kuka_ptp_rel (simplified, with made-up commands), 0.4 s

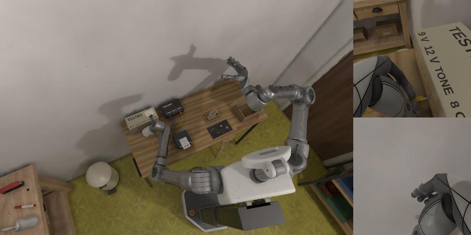R joints 86 48 -38 127 -154 83 -17, 595 22 735, 55 83 12, 83 -55 -5, 104, tips 9 -10 133, 25 112 135, 7 113 135, -11 113 131. L joints 14 33 -18 86 4 -90 142, 598 513 36, 46 -3 -89, 40 -88 24, 0, tips 18 -39 122, 20 -60 123, 7 -49 67, -11 -46 60. Torso joints 895. Base. Camera -22 416 1521, 42 -10 -90, -16 -99 4

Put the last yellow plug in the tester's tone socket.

R: PTP_REL {A1 -0.04, A2 -0.08, A3 -0.09, A4 -0.19, A5 -0.08, A6 -0.15, A7 -0.05}
L: PTP_REL {A1 0.92, A2 -0.05, A3 -0.01, A4 -1.40, A5 0.37, A6 0.36, A7 -0.35}
L: SET_thumb({thumb_x 0.8, thumb_y -3.6, thumb_z -1.0})
L: SET_index({index_x 0.7, index_y 3.1, index_z -1.7})
L: SET_middle({middle_x 0.0, middle_y 1.0, middle_z 1.0})
SET_base({forward -0.3, left -0.1, turn_left 0.01})
